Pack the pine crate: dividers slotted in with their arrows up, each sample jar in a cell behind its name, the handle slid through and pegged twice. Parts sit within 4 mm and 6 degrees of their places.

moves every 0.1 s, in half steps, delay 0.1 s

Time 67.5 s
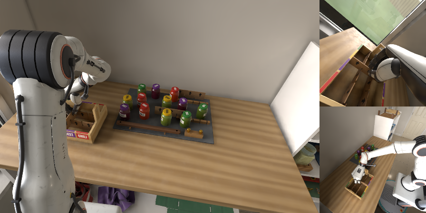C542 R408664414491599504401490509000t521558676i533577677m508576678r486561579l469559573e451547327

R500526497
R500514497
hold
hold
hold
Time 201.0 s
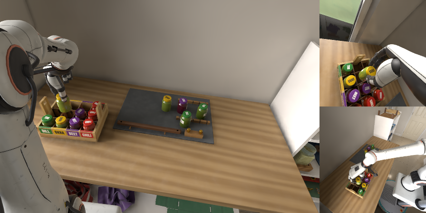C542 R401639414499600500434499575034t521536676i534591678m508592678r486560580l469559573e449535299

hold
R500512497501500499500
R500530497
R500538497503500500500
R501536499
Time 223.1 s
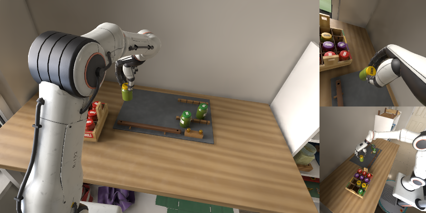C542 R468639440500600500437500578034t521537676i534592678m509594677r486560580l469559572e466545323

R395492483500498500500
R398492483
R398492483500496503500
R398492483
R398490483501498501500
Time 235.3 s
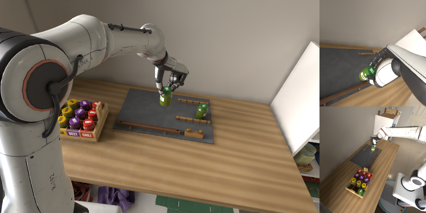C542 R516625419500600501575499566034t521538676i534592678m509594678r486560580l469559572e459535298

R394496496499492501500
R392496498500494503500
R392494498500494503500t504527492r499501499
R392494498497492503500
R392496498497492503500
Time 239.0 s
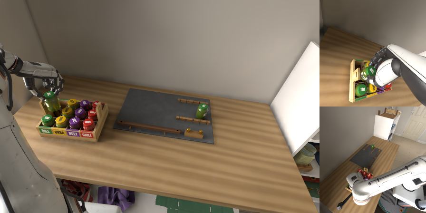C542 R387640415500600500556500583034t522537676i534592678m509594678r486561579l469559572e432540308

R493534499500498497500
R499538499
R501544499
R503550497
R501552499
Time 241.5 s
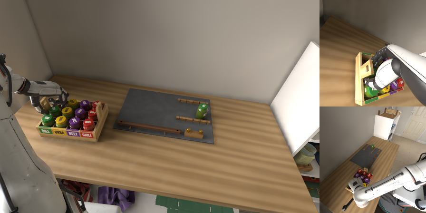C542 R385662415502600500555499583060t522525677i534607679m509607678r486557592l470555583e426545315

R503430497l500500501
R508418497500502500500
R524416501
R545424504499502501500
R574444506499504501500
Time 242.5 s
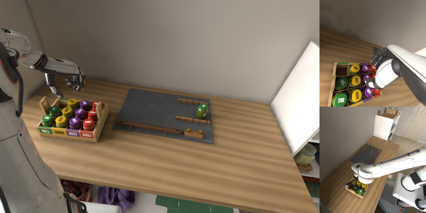C542 R412635418500600500559500580060t522525677i534607679m509607678r486557594l469555584e442537302

R612494509500508497500
R611496508501508499500
R609496507501506499500
R611496508501506499500
R609494509501508499500
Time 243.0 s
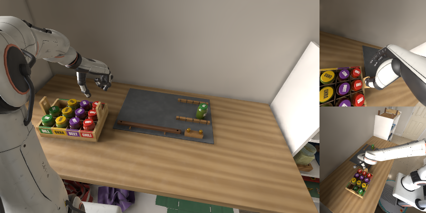C542 R442635421500600499564500577060t522525677i534607679m509607678r486557594l469555584e449535299

R608494508501508499500
R609494509501506499500
R609496509503506497500
R609496509503508497500
R608494508501508499500
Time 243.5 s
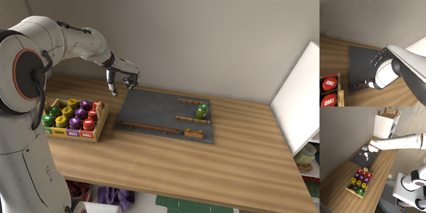C542 R472634425499600500568501573060t522525677i534607679m509607678r486557594l469555584e453535300

R608494508500506497500
R609496509500506497500
R609496509501506499500
R608496508503508497500
R608494508503508497500
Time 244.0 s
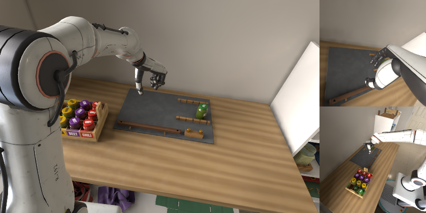C542 R501633428499600499572501569060t522525677i534607679m509607678r486557594l469555584e459537306

R608494511501506499500
R609494509501506499500
R608496508501506499500
R606496509503506497500
R606498509503508497500
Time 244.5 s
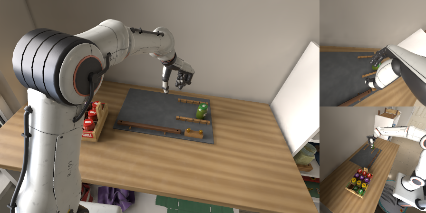C542 R531632432499600500576501565060t522525677i534607679m509607678r486557594l469555584e469542315

R605510508
R601526510501506499500
R592548510
R581564507
R567574505
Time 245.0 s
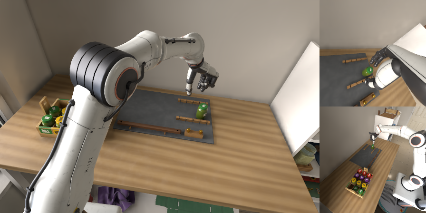C542 R559638435498600500579502561060t522526677i534607679m509607678r486557594l469555584e482551326

R555574505
R543564504
R527544503
R513522501
hold
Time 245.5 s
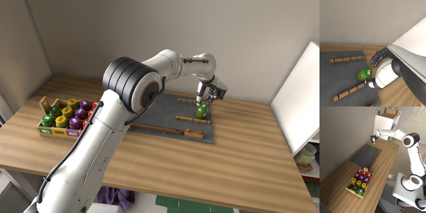C542 R574655436498600500579501561060t522526677i534607679m509607678r486557594l469555584e492561332

hold
hold
hold
hold
R494498500
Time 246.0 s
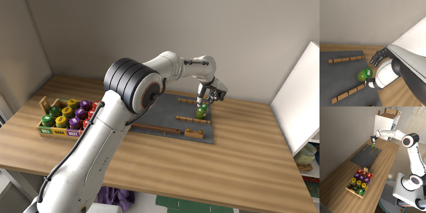C542 R574656437499600501580500561060t522526677i534607679m509607678r486557594l469555584e492562333

hold
R496498499
hold
hold
R499510499t500503500i500496500m500497500
R497522497t500505500i500493500m500494500
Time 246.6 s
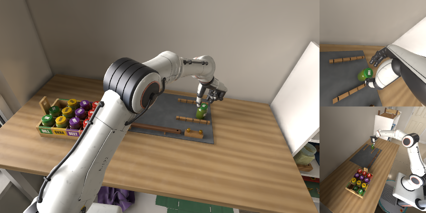C542 R574656437500600501580500561060t522526677i534607679m509607678r486557594l469555584e492561333

R497528497t500505500i500493500
R500522497t500505500i500493500m500494500
R500510497t500504500i500493500m500494500
Rt500504500i500493500m500494500
Rt499505500i500493500m500494500
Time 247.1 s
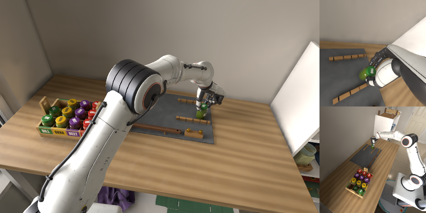C542 R574662437499600500580500561042t522533677i534595679m509597678r486557594l469555584e493563334

R499498499t499505500i500497499m500494500
Rt500501500i500496499m500499500
Rt501511498i499493498m500496498r500500498l501500499
Rt502521495i498488497m500491496r500500496l501501496
Rt502525493i498487496m500489495r500500496
Rt502525493i498487496r500500496l501501496
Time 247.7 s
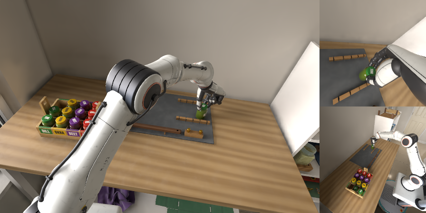C542 R574662437499600500580500561035t521536677i534591678m509593678r486557591l470556582e493563334

R499494499t502526493i498485496m499488496r500500496l501501497
R499482499m499487496r500501496l501501497
R499466499t503527493i497485496r500501496l500501497
R496446499t503529492m500486495r500501496l500501497
R491432497r500501496l500501497
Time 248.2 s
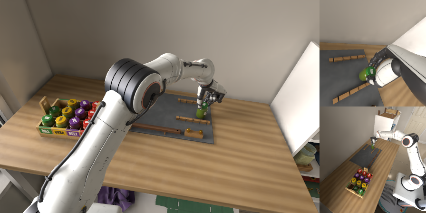C542 R574658437499600500580500561034t521536677i534591678m509592678r486558585l470558576e492562333

R473424497500494500500r500501496l500501497
R450426497500488500500
R424444500499480499500r499502498l500501498
R402466499500474500500
R392484498499472501500
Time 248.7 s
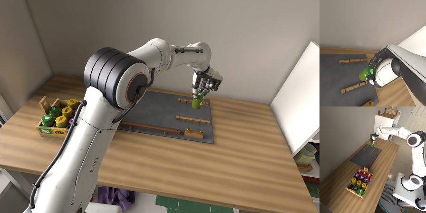C542 R561642436501600501572499569034t521536677i534591679m509592678r486560580l469560572e485553327

R389490495499472501500
R388494496499472501500
R391496496500472503500
R391496496500472503500
R391494496500472503500
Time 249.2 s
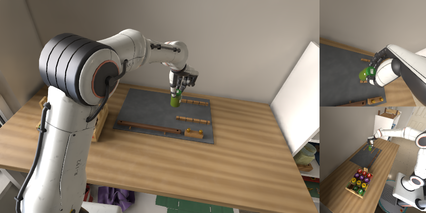C542 R532640435501600501552499586034t521536677i534591679m509592678r486560580l469560572e473544318

R390494498500472503500
R390496498499470504500t504529491i497485495r500501499
R391496496499470504500
R391494496500472503500
R390494498500472503500
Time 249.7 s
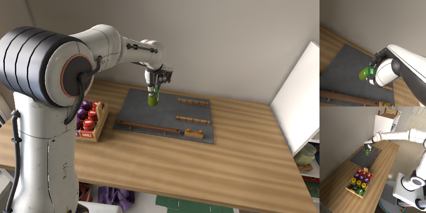C542 R502639434501600501527499596034t522537676i534591678m509592678r486561579l469560572e465539310

R390494498499472501500
R391496496500472503500
R391496496500470503500
R391494496500470503500
R391494496499472504500
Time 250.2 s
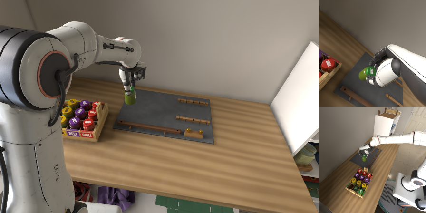C542 R472638433501600501500499600034t522537676i534591678m509592678r486561579l469560572e458537305

R392496498499472504500
R390494498500472503500
R391494496500472503500
R391494496500472503500
R392494498500472503500
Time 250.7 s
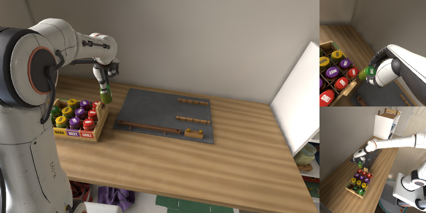C542 R443638432501600500474500597034t522537676i534591678m509592678r486561579l469560572e454537305

R391494496500472503500
R391496496500472503500
R392496498500472503500
R391494496500472503500
R394496496500472503500
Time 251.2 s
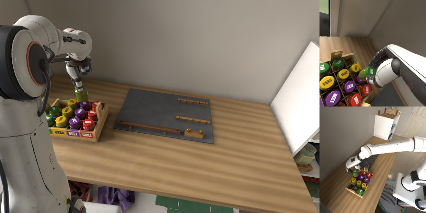C542 R413637432501600500449500586034t522537676i534591678m509592678r486561579l469560572e449538308

R397500496499474504500
R407504497499480504500
R425506498500488503500
R448506497
R473504497502498504500
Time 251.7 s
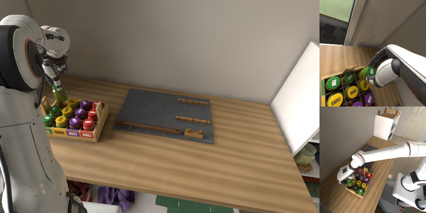C542 R388638431501600500435501576034t522537676i534591678m509592678r486561579l469560572e443541315

hold
hold
hold
R501496499
hold
R504494498
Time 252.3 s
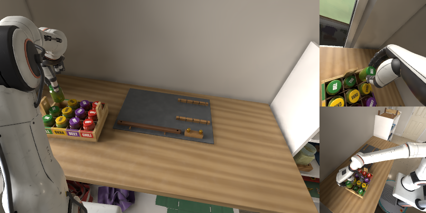C542 R386639431499600500434500575034t522537676i534591678m509592678r486561579l469560572e442541316

R506494497
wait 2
R503496497
hold
R503504497
R503520497
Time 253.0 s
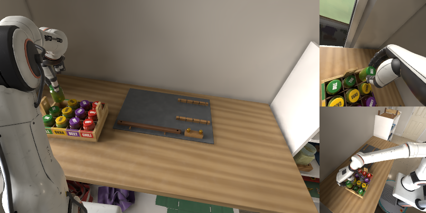C542 R386639431499600500434499575034t522537676i534591678m509592678r486561579l469560572e442541316

R503532497503500500500
R501536499
R500538497501500501500
R501540496
R503546497501500501500
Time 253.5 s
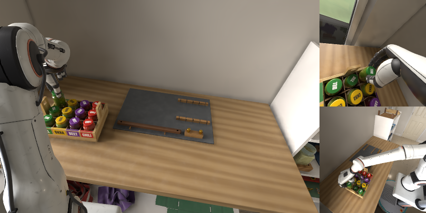C542 R386649431499600501434499575034t522537676i534591678m509592678r486561579l469560572e441542318

R503550497
R503548497
R503532497
R503516497
hold
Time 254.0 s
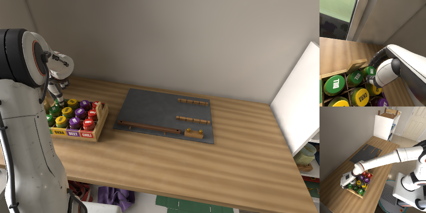C542 R386661431499600501434498575034t522537676i534591678m509592678r486561579l469560572e440545323

hold
Rt503528492i498485496m499486494
hold
R501498499t501514497i499492498m500493497
Rt500499500i499500500m501500500
Ri499501500m500501500
Rt500499500i500502500m500502500
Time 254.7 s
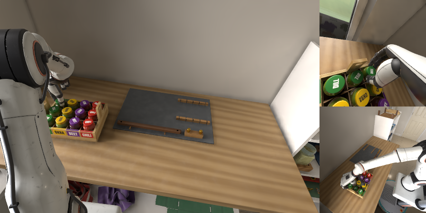C542 R386662431499600502434498575036t522535677i534591679m509593678r486561579l469560572e440545324

Rt500499500i500502500m500502500
Rt500498500i500503500m500503500
Rt500493500i500510500m500508500r500498505l501498504
Rt500494500i500508500l500498504
Rt500498500i500505499m500504499r500498510l501497508
R503498497t500502500r500498507l500499505
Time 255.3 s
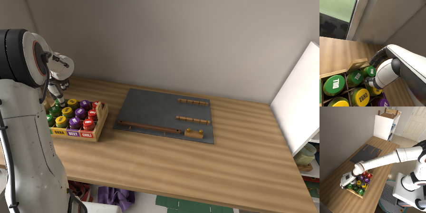C542 R386662431499600502434498575053t522528677i534602679m509602678r486559584l469558576e440545324

R503492497r500500505l500500504
R503480497r500500503l500500502
R501472499r500500503l501500502
R501472499l501500502
R501480499r500499502l501500502
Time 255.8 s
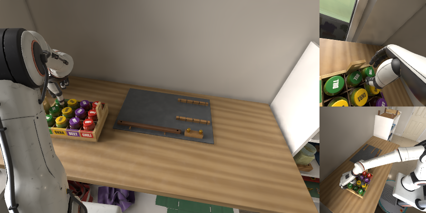C542 R386658431499600502434498575051t522530677i534602678m509602677r486558592l469557582e440545322

Rl500499502
hold
hold
R504474496t500505500i500495500m500495500l501500500
R513450495500502500500i500490500m500490500
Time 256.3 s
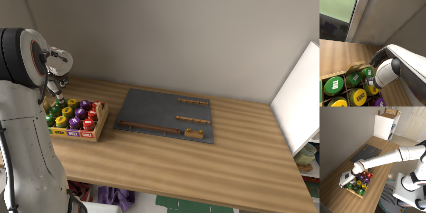C542 R386656431499600501434498575050t522531677i534602678m509602677r486557594l469556584e441544321

R538436492500506500500t500505500i500495500m500496500
R563444485500512500500t499504500i500495500m500496500
R587462480500516500500t499504500
R603482478500518500500t499500500i500499500m499500500
R608494478500520500500t501507498i499497499m500497499r500501498l500500499
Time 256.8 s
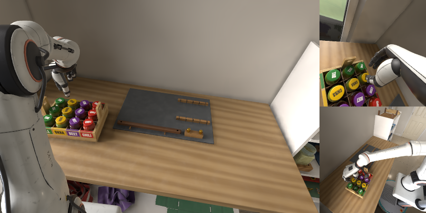C542 R402643428498600503442497581034t521538677i534593678m509594678r486557594l470556584e446539311

R610496477499520499500t500502500i500499500m500499500r500501500l500500501
R610496477499520499500t500505500i500498500m500498500r500500499l500499500
R610496477499520499500t501509498i500496499m500497499r500500496l500500497
R610496477497520497500t500499500i500501500m500500501r500500501l501500500
R610496477497520497500m500501501l500500501
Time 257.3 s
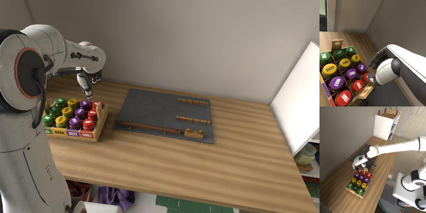C542 R431642423498600503459496591022t522547675i533589677m509591677r486557591l470556582e452536300

R611496475500520497500l500500502
R608496475500520497500
R610496477499520499500
R610498477499520499500
R610498477498520496500
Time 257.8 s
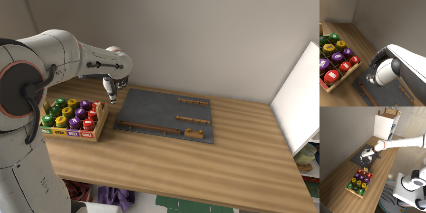C542 R461641418498600504477496597030t521541676i534592678m509592678r486557594l470556584e455534293

R608496478498520496500
R608496478499520499500
R610496477499520499500
R610498477500520497500
R608498478500520497500
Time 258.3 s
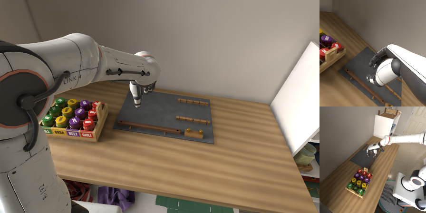C542 R490640412498600504496496600030t521541676i534592678m509592678r486557594l470556584e458534292

R608502478500520497500
R608510478498520496500
R598532480497516497500
R589552482499512499500
R576576483
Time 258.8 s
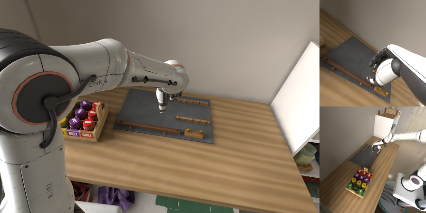C542 R518644407499600503512497599030t521541676i534592678m509592678r486557594l470556584e464535296

R562586487
R552592488500502497500
R546588489
R535570492
R525550494
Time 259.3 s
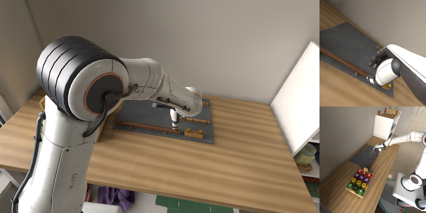C542 R534667404499600503514498599030t521541676i534592678m509592678r486557594l470556584e478541307

R513526495
hold
hold
hold
R499498499501500499500
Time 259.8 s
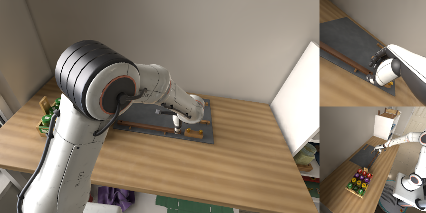C542 R537672404500600503514497599030t521541676i534592678m509592678r486557594l470556584e482544310

hold
R499502499
R499510499
R499518499
R499518499
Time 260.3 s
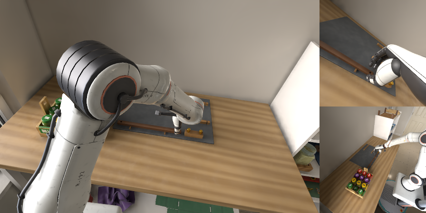C542 R537673404500600504514496599030t521541676i534592678m509592678r486557594l470556584e482544311

R499518499
R499520499
R499516499
hold
hold
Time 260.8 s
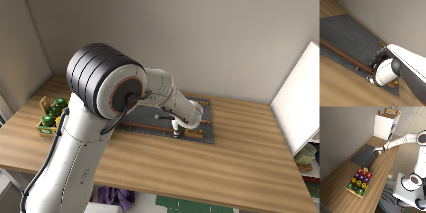C542 R537678404500600503514497599030t521541676i534592678m509592678r486557594l470556584e484546313

hold
hold
hold
R497498500
R496498499
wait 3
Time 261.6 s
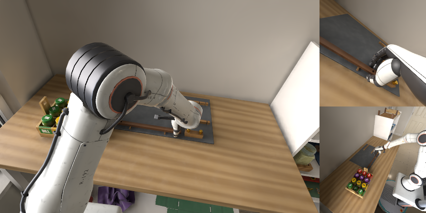C542 R536678404500600504514496599030t521541676i534592678m509592678r486557594l470556584e484545313

Rt500505500i500496500m500495500
hold
Ri500496500m500495500
Rt500503500i500496500m500495500
Rt500503500i500496500m500495500
Rt500503500i500495500m500498500
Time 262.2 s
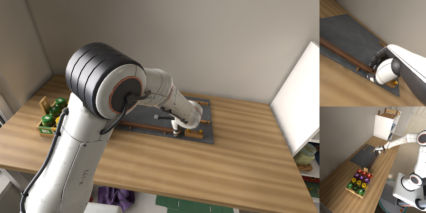C542 R536678404500600504514496599019t521546676i534586678m509585678r486557594l470556584e484545313

Rt500499500i500495500m500500499
Rt500505498i499498499m500496498r500500499
Rt501517495i498494497m500490496r500500496l501500497
Rt503529490i498489495m499486494l501501496
R501490499500500503500t503531489i498487495m499486494r500500496
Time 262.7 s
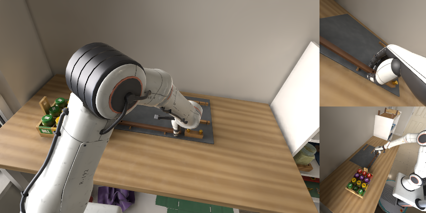C542 R536678404500600504514496599015t521547676i533583677m509583677r486557592l470556583e484545313

R501476499500500506500r500500496l501501496
R500464497502500507500r500500496
R496460499502500507500r500500496l500501497
R484454502500498506500r499501496l500501497
R469446504500494503500
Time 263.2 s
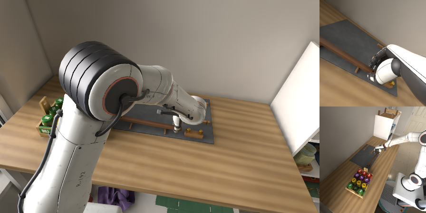C542 R536671404496600504514496599014t522548676i533584677m509583677r486557585l470557577e483544311

R458436507501492501500m499485493r500501496l500501497
R452432507499492501500
R456438506499494501500r500501497l500501497
R463450504499494501500
R477470501r499502499
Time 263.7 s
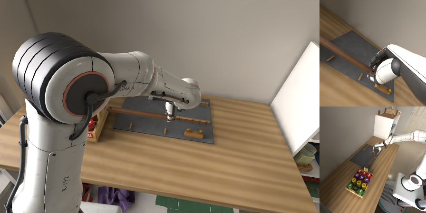C542 R525655406495600504509496600014t522548676i533583677m509583677r486559580l469559573e473539304

R490486502
hold
hold
hold
R493498499501496499500
